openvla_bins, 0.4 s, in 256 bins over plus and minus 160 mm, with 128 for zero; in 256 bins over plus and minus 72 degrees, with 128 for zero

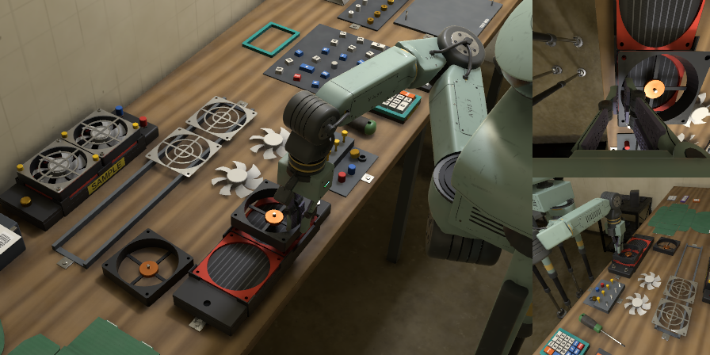R 63 81 1306, -4 72 70, -84 -40 37, 8. Base. Camera 1025, 1 -73 -68

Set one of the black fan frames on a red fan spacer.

128 133 133 128 128 128 0 128 128 128
